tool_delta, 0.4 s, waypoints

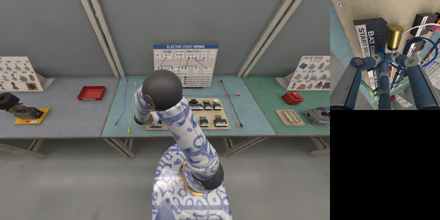R -55 693 401, 25 86 45, 43 -52 74, 0, tips 0 -10 147, 7 1 143, -6 2 143. Base. Head 0 55. Camera 770, 0 82 57, 100 0 0

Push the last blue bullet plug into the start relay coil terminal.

R500500499500500500509t500502499i509505501m491505501 B500500500
